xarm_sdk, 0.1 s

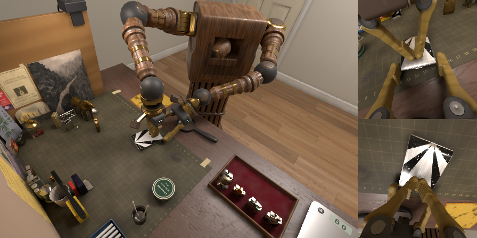R 551 -332 26, -2 3 -100, -81 -58 0, 0. L 533 -306 18, 47 -75 -46, -85 -53 0, 76. Camera 1036 -308 593, -70 9 -71, 4 99 9
right.set_servo_cartesian([550.9, -331.8, 26.1, 179.8, 2.1, -54.5])
right.set_gripper_position(0)
left.set_servo_cartesian([532.9, -305.9, 17.8, 180.0, -62.6, -58.0])
left.set_gripper_position(643)

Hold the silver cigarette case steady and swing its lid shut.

right.set_servo_cartesian([558.3, -344.4, 40.4, 179.9, 2.2, -54.5])
left.set_servo_cartesian([532.2, -306.7, 14.4, 179.6, -62.2, -57.7])
left.set_gripper_position(627)
